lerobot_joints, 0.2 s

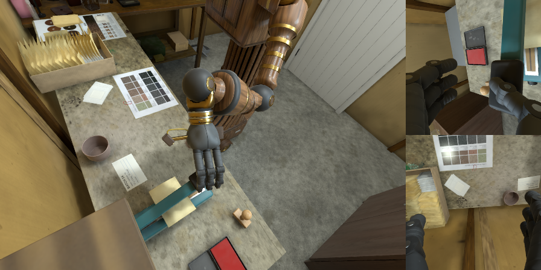R joints 108 -24 9 8 -115 -64, 665 44 474, 0 0 -100, 0 100 0, 126, tips 0 -75 145, 23 74 147, 0 74 147, -23 74 147. L joints 32 30 93 -13 -104 54, 609 581 220, 22 67 -70, -22 -67 -71, 42, tips 0 30 145, 23 -30 147, 0 -29 147, -23 -29 147. Torso joints 696. Camera 771 694 687, -40 -41 -82, -84 53 15
{"right_j1.pos": 108.2, "right_j2.pos": -23.5, "right_j3.pos": 8.6, "right_j4.pos": 8.1, "right_j5.pos": -115.2, "right_j6.pos": -64.0, "right_grip.pos": 100, "right_thumb_x.pos": 0.0, "right_thumb_y.pos": -75.3, "right_thumb_z.pos": 145.1, "right_index_x.pos": 23.0, "right_index_y.pos": 73.6, "right_index_z.pos": 146.7, "right_middle_x.pos": 0.0, "right_middle_y.pos": 73.6, "right_middle_z.pos": 146.7, "right_ring_x.pos": -23.0, "right_ring_y.pos": 73.6, "right_ring_z.pos": 146.7, "left_j1.pos": 31.8, "left_j2.pos": 30.4, "left_j3.pos": 93.4, "left_j4.pos": -13.1, "left_j5.pos": -103.7, "left_j6.pos": 54.4, "left_grip.pos": 33, "left_thumb_x.pos": 0.0, "left_thumb_y.pos": 30.5, "left_thumb_z.pos": 144.8, "left_index_x.pos": 23.0, "left_index_y.pos": -29.7, "left_index_z.pos": 147.0, "left_middle_x.pos": 0.0, "left_middle_y.pos": -28.9, "left_middle_z.pos": 146.8, "left_ring_x.pos": -23.0, "left_ring_y.pos": -29.2, "left_ring_z.pos": 146.5, "t1.pos": 695.7}

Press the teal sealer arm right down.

{"right_j1.pos": 107.3, "right_j2.pos": -23.5, "right_j3.pos": 10.2, "right_j4.pos": 7.7, "right_j5.pos": -115.9, "right_j6.pos": -64.0, "right_grip.pos": 100, "right_thumb_x.pos": 0.0, "right_thumb_y.pos": -75.3, "right_thumb_z.pos": 145.1, "right_index_x.pos": 23.0, "right_index_y.pos": 73.6, "right_index_z.pos": 146.8, "right_middle_x.pos": 0.0, "right_middle_y.pos": 73.6, "right_middle_z.pos": 146.8, "right_ring_x.pos": -23.0, "right_ring_y.pos": 73.6, "right_ring_z.pos": 146.8, "left_j1.pos": 27.3, "left_j2.pos": 31.1, "left_j3.pos": 94.7, "left_j4.pos": -11.8, "left_j5.pos": -101.7, "left_j6.pos": 57.3, "left_grip.pos": 33, "left_thumb_x.pos": 0.0, "left_thumb_y.pos": 30.7, "left_thumb_z.pos": 144.9, "left_index_x.pos": 23.0, "left_index_y.pos": -29.4, "left_index_z.pos": 146.9, "left_middle_x.pos": 0.0, "left_middle_y.pos": -28.8, "left_middle_z.pos": 146.8, "left_ring_x.pos": -23.0, "left_ring_y.pos": -29.3, "left_ring_z.pos": 147.1, "t1.pos": 695.8}
